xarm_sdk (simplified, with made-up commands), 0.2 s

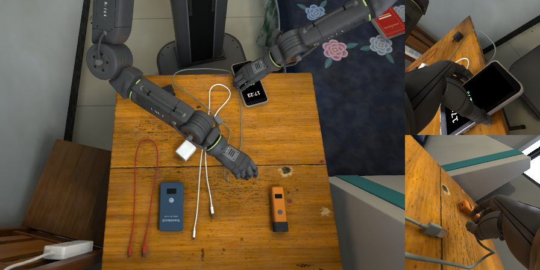R 613 -38 692, 44 15 -88, 57 71 41, 4, tips 17 44 100, 17 74 105, 3 46 105, -9 36 47, -18 35 42. L 308 70 668, -6 0 -100, -4 100 0, 74, tips 13 5 105, 18 -81 105, 4 -82 105, -10 -82 102, -23 -75 92. Base. Camera 769 -194 1551, -33 8 -94, 23 97 0
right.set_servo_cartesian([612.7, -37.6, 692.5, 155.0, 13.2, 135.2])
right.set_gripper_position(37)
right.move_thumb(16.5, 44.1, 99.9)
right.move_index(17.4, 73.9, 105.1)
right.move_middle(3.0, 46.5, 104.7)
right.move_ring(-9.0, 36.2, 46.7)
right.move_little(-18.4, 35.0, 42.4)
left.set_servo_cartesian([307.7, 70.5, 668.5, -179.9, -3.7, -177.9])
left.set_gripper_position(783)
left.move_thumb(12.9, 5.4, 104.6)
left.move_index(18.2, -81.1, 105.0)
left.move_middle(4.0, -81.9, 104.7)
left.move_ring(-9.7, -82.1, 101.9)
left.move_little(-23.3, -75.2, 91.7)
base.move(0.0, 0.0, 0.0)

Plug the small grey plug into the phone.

right.set_servo_cartesian([629.6, -36.1, 675.1, 154.4, 14.3, 135.4])
right.set_gripper_position(0)
right.move_thumb(12.8, 47.6, 98.1)
right.move_index(17.4, 74.1, 105.1)
right.move_middle(3.7, 40.3, 101.6)
right.move_ring(-9.2, 36.5, 46.6)
right.move_little(-18.1, 35.0, 42.4)
left.set_servo_cartesian([307.8, 70.7, 668.0, -180.1, -3.8, -177.8])
left.set_gripper_position(621)
left.move_thumb(13.4, -15.7, 106.6)
left.move_index(17.8, -68.1, 106.0)
left.move_middle(3.8, -74.9, 104.8)
left.move_ring(-10.0, -79.8, 102.2)
left.move_little(-23.3, -74.4, 91.6)
